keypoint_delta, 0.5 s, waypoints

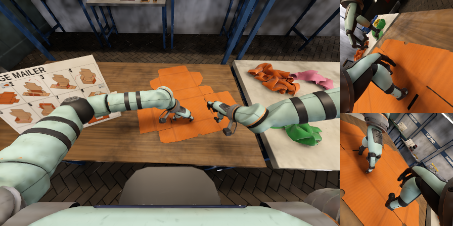R 196 460 274, -8 98 16, -43 -17 89, 26, tips 14 13 91, 13 66 91, 5 37 62. L 67 526 272, 1 100 2, -100 1 1, 45, tips 8 0 101, 13 -79 102, 5 -37 62. Base. Head 0 50. Camera 1337, 0 85 52, 100 0 0

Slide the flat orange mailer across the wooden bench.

R500500501501501495497500503t500500500i500499500m500499501 L488504474499501499507500495t507501500i501500500m500500500 B500500500
